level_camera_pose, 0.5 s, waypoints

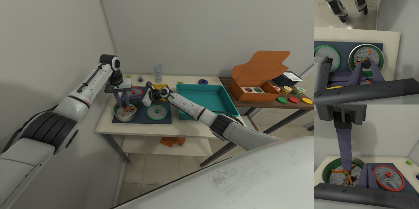R -177 490 479, -88 41 25, 27 0 96, 3. L -194 470 412, -1 100 0, -99 -1 -15, 30. Camera 553, 0 75 66, 100 0 0
R456622370412541525527500596003 L452617353499600500401499485030

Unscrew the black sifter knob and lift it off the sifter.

R456623370412540526528500596000 L452618353500600500468500405020
